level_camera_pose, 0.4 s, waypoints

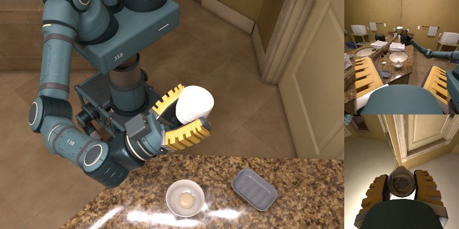R 44 431 308, 80 -53 27, -32 1 95, 49. L 308 420 740, -55 7 -83, -83 11 55, 87. Camera 890, 1 82 57, 100 -2 0
R511608327580447527468501595049 L577605435445507417417511555087

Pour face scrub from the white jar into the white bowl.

R511665326580446526469500595040
